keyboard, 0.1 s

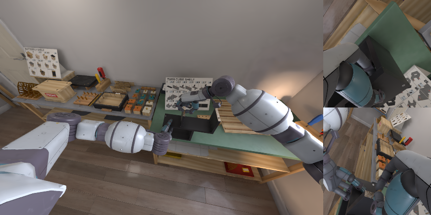R 136 476 443, -10 99 4, -90 -11 42, 0, tips 24 46 133, 28 69 135, 8 55 80. L 62 618 462, 40 0 92, 0 -100 0, 10, tips 21 -40 153, 30 -70 155, 6 -70 155. Base. Camera 757, 0 71 71, 100 0 0

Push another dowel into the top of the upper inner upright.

R> thumb 1 6 -4 index 1 -4 -4 L> x10 thumb 1 -6 -3 index 0 3 -2 middle 0 2 -1
